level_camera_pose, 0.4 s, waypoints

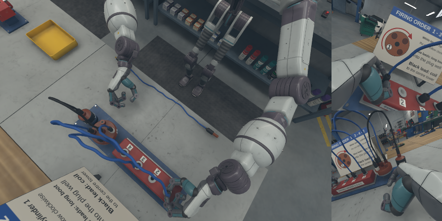R -123 657 259, 44 59 -68, -84 0 -54, 13, tips 24 34 134, 26 82 135, 9 54 93. L 53 630 -106, -79 58 20, 23 -2 97, 5, tips 26 -40 132, 27 -75 135, 9 -56 79. Base. Camera 719, 8 94 33, 100 -8 0
R469664315544559432416500446013t500500500i500500500m500500500 L513657223421558520523498597005t500500500i500500500m500500500 B500500500

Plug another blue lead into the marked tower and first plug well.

R469664314544559432416501446013 L513661224421558521524497597000t500482492i503518490
